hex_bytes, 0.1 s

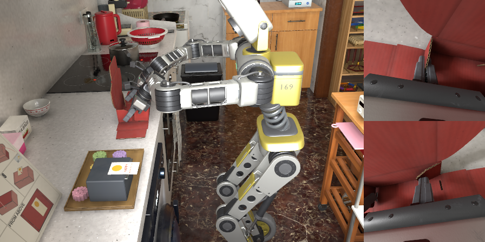R -273 638 1437, -72 69 -2, -4 -1 100, 0. L -262 661 1287, -64 77 0, -1 -1 100, 2. Base. Camera 684, -2 47 88, 100 5 0

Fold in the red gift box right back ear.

8207E9826800800800FFF800800800800800800FFF800800800
